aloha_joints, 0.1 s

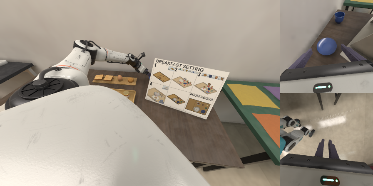R joints 79 96 -70 132 -83 97 10, 289 -391 1009, 0 0 -100, 44 -90 0, 18. L joints 82 72 -111 62 -35 25 -55, 603 580 891, 72 -12 -69, -16 -99 1, 128. Torso joints 398. Base. Head 54 46. Camera 117 66 1369, 41 57 -72, 81 -58 0
[1.430, 1.262, -1.945, 1.074, -0.617, 0.439, -0.962, 1.00, 1.384, 1.673, -1.219, 2.300, -1.446, 1.687, 0.176, 0.14, 0.398, 0.000, 0.000, 0.000, 0.950, 0.801]

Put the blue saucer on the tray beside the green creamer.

[1.377, 1.210, -1.915, 1.014, -0.573, 0.432, -0.999, 1.00, 1.384, 1.674, -1.219, 2.300, -1.446, 1.687, 0.176, 0.14, 0.399, 0.000, 0.000, 0.000, 0.949, 0.801]
